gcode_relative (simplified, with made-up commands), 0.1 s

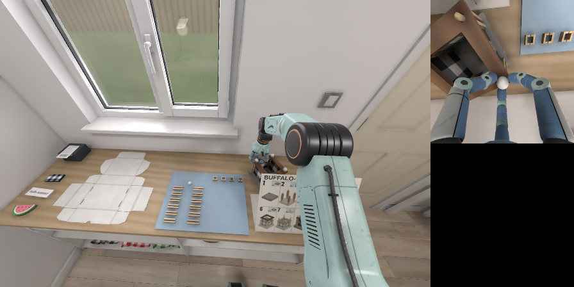R 614 6 143, 0 1 -100, 56 83 1, 23, tips 0 -19 146, 17 10 146, -17 9 146. Base. Camera 55 215 790, 73 5 -69, 6 -100 0

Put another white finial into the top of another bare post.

G91 G1 X0.0 Y0.0 Z0.0 A0.0 B0.0 C0.0 S27.2
M100 (index) 1.8 0.8 1.0
